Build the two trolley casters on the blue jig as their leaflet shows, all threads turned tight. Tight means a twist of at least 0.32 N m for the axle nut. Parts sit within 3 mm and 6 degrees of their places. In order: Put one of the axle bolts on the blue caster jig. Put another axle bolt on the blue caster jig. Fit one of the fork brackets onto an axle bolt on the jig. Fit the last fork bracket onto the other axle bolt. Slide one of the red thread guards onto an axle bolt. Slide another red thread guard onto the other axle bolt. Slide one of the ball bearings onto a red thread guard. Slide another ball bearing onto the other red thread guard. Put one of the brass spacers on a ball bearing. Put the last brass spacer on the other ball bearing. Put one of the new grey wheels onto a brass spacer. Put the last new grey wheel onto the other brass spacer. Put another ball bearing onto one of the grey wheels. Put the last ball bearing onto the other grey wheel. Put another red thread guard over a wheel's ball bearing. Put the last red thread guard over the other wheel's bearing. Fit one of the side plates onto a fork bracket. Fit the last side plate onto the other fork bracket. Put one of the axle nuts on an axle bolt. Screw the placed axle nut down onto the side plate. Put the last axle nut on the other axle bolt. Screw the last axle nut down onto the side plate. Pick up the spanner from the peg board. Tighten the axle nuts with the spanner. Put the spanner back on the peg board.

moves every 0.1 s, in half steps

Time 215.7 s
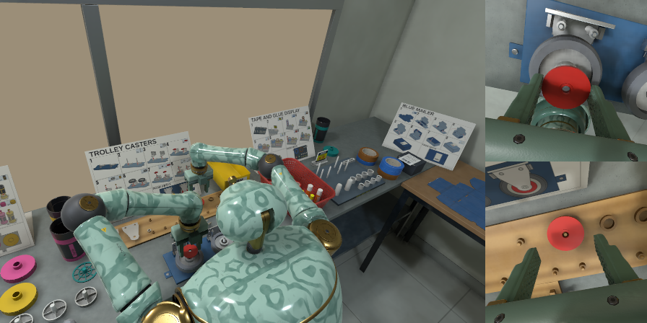C535 R476716484500600500583500556063e544652459 L479712407500600499583500556053e424631368

L499508497
L499510497
L501510498
L503510499
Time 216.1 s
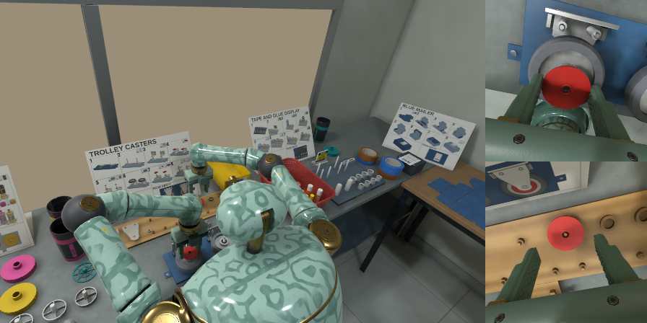C535 R476716484500600500583500556063e544652459 L478714407500600499583500556053e423633368

L501510498
L501510498
L501510498
L501510498
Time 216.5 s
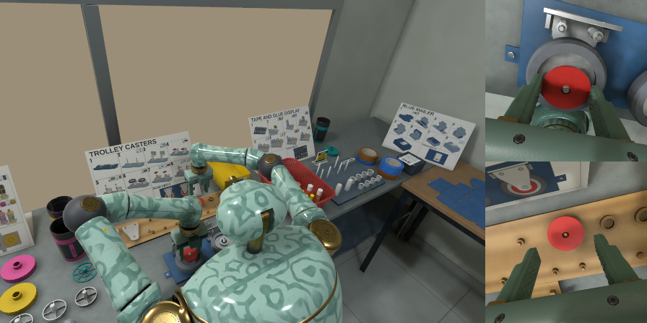C535 R476716484500600500583500556063e544652459 L478717407500600500583500556053e423634369

L501510498
L501510498
L503510499
hold
